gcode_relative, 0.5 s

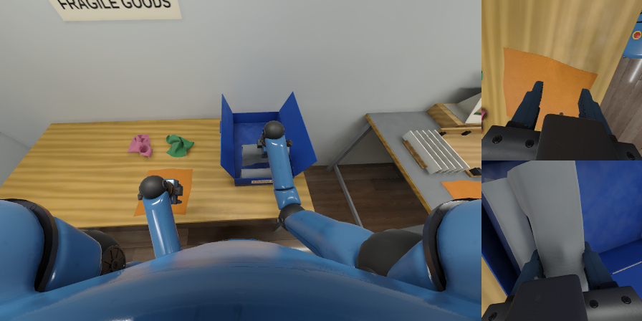R 575 -119 167, 29 1 -96, 96 4 29, 56. L 354 279 137, 24 2 -97, -97 -4 -24, 54. Base. Head 0 58. Camera 100 0 830, 53 0 -85, 0 -100 0

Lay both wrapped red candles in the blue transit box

T1 G91 G1 X60.2 Y2.7 Z-38.4 A-0.6 B5.0 C0.0 S44.6
